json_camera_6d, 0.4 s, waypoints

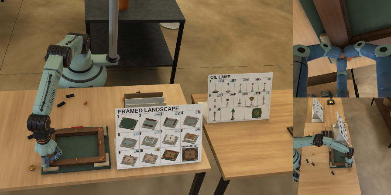R -451 298 1389, -3 77 64, 82 39 -42, 7, tips 0 -10 131, 11 5 132, -11 5 132. Base. Camera 1221, 8 -74 -67
{"arm": {"position": [-0.451, 0.298, 1.389], "rotation": [0.570, -0.514, 0.641, 0.821, 0.387, -0.421], "gripper": 0.007, "thumb": [0.000, -0.010, 0.131], "index": [0.011, 0.005, 0.132], "middle": [-0.011, 0.005, 0.132]}, "base": [0.000, 0.000, 0.000]}

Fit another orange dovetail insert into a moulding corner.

{"arm": {"position": [-0.451, 0.301, 1.390], "rotation": [0.570, -0.513, 0.641, 0.821, 0.386, -0.421], "gripper": 0.000, "thumb": [0.000, -0.007, 0.130], "index": [-0.002, 0.002, 0.123], "middle": [0.002, 0.003, 0.123]}, "base": [0.000, 0.000, 0.000]}
